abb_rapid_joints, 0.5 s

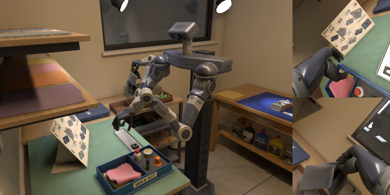R joints 74 45 32 135 17 -114 -24, 121 -582 1164, 18 -51 -84, 29 -79 54, 0, tips 14 37 125, 25 50 126, 3 48 125, -10 43 56, -22 42 51. L joints 5 42 -18 98 -154 95 172, 544 68 1022, 8 -5 -100, -83 55 -10, 44, tips 15 -17 124, 23 -76 125, 6 -76 125, -10 -40 66, -21 -39 60. Torso joints 602. Base. Camera 955 988 1576, -49 -80 -35, -85 53 -3
T_ROB_R: MoveAbsJ [73.6,45.3,31.7,134.7,16.8,-114.3,-24.2], vmax, fine, tool0;
T_ROB_R: g_MoveTo 0.0;
T_ROB_R: Set_thumb [14.4,36.6,124.5];
T_ROB_R: Set_index [25.0,50.0,125.7];
T_ROB_R: Set_middle [3.2,47.8,125.2];
T_ROB_R: Set_ring [-10.1,42.9,55.8];
T_ROB_R: Set_little [-21.8,41.8,51.1];
T_ROB_L: MoveAbsJ [5.2,41.9,-18.5,97.9,-154.1,94.7,172.1], vmax, fine, tool0;
T_ROB_L: g_MoveTo 44.0;
T_ROB_L: Set_thumb [14.9,-17.1,124.3];
T_ROB_L: Set_index [23.4,-76.1,125.3];
T_ROB_L: Set_middle [6.3,-76.1,125.2];
T_ROB_L: Set_ring [-10.3,-40.4,66.1];
T_ROB_L: Set_little [-21.4,-39.0,59.5];
Set_torso [601.6];
Set_base [0.0,0.0,0.0];

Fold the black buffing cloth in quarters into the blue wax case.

T_ROB_R: MoveAbsJ [61.3,45.5,19.8,135.2,4.3,-111.8,-15.2], vmax, fine, tool0;
T_ROB_R: Set_thumb [17.8,61.5,114.2];
T_ROB_R: Set_index [19.8,37.3,120.0];
T_ROB_R: Set_middle [4.7,37.6,118.3];
T_ROB_R: Set_ring [-10.6,42.5,56.3];
T_ROB_R: Set_little [-21.4,41.8,51.1];
T_ROB_L: MoveAbsJ [5.2,41.9,-18.5,98.0,-154.1,94.7,172.1], vmax, fine, tool0;
T_ROB_L: g_MoveTo 43.8;
T_ROB_L: Set_thumb [14.6,-17.7,124.7];
T_ROB_L: Set_index [23.3,-75.9,125.5];
T_ROB_L: Set_middle [6.3,-76.1,125.1];
T_ROB_L: Set_ring [-10.4,-40.6,66.2];
T_ROB_L: Set_little [-21.0,-39.0,59.1];
Set_base [0.0,0.1,0.0];
